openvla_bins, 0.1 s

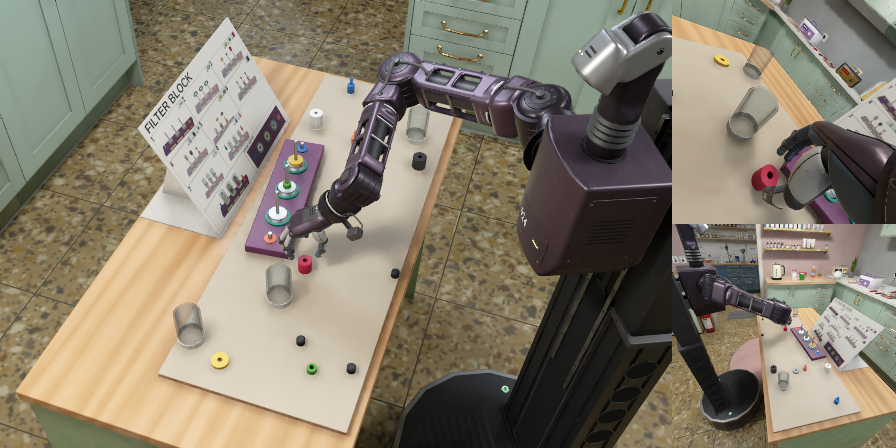R -61 56 1445, -4 67 74, -100 -3 -3, 39, tips 13 13 105, 20 65 106, 5 66 106, -9 34 56, -18 33 50. Base. Camera 1168, 4 -68 -74

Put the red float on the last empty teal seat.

127 131 133 128 128 128 125 128 128 128 128 128 128 128 128 128 128 128 128 128 128 128 128 128 128
